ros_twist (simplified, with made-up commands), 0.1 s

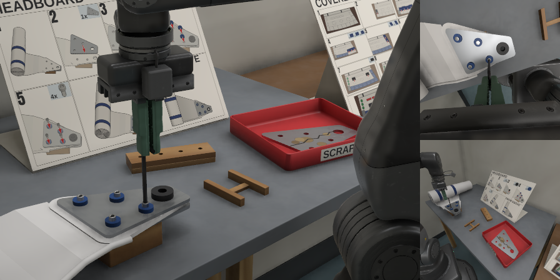R 246 252 161, 0 0 -100, -1 -100 0, 4. Base. Camera -519 575 530, 81 -44 -40, -47 -88 1

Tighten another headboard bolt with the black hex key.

twist: {linear: {x: 0.015, y: 0.028, z: 0.001}, angular: {x: 0.01, y: 0.01, z: -1.84}}
gripper: {position: 0.000}
cmd_vel: {linear: {x: 0.000, y: 0.000}, angular: {z: 0.00}}
